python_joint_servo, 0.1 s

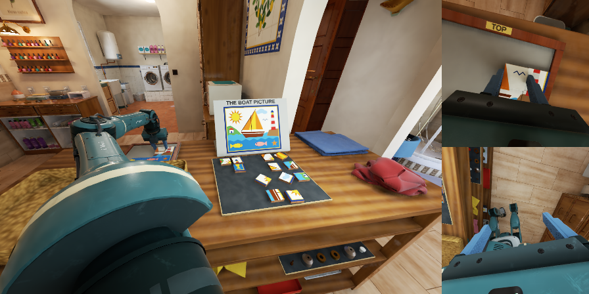R joints 161 37 -125 90 -38 106 -136, 357 -214 398, 0 0 -100, 0 -100 0, 110. L joints 76 104 -91 51 -81 62 9, 184 847 37, 15 29 -94, 89 -46 0, 49. Torso joints 350. Base. Head 57 30. Camera 79 76 443, 47 73 -50, 84 -55 0
right.servo_j([2.816, 0.640, -2.174, 1.572, -0.656, 1.858, -2.381])
right.gripper.move(0.110)
left.servo_j([1.328, 1.819, -1.596, 0.888, -1.408, 1.077, 0.163])
left.gripper.move(0.049)
torso.move(0.350)
base.move(0.000, 0.000, 0.000)
head.move(0.994, 0.523)

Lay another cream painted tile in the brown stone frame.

left.servo_j([1.326, 1.815, -1.592, 0.883, -1.408, 1.088, 0.162])
left.gripper.move(0.059)
